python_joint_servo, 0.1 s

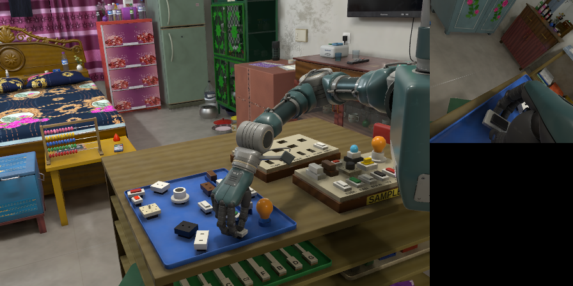R joints 78 53 -97 121 73 -43 2, 429 -34 26, 1 0 -100, 36 93 1, 20, tips 15 28 124, 24 64 126, 7 64 125, -10 40 65, -21 40 58. Torso joints 599. Base. Camera 190 749 528, 32 -89 -33, -95 -32 -6
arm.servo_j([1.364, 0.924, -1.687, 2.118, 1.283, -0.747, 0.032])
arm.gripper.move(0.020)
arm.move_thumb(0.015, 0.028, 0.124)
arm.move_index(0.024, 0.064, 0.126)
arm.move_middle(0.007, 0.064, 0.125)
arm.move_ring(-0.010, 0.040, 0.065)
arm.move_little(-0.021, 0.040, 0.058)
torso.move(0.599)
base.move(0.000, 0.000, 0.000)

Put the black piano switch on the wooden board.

arm.servo_j([1.390, 0.930, -1.672, 2.135, 1.301, -0.780, 0.050])
arm.gripper.move(0.005)
arm.move_thumb(0.017, 0.045, 0.119)
arm.move_index(0.023, 0.056, 0.123)
arm.move_middle(0.006, 0.056, 0.122)
arm.move_ring(-0.010, 0.040, 0.062)
arm.move_little(-0.021, 0.039, 0.056)
